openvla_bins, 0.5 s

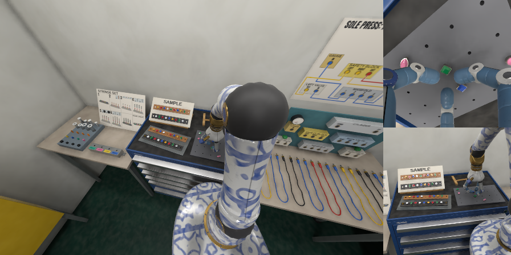R 116 100 720, 0 67 75, -16 -74 66, 22, tips 0 -19 132, 16 9 133, -16 9 133. Base. Camera 1605, 0 -67 -74

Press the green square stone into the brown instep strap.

129 138 139 127 127 127 40 128 128 128 128 128 128 128 128 128 128 128 128
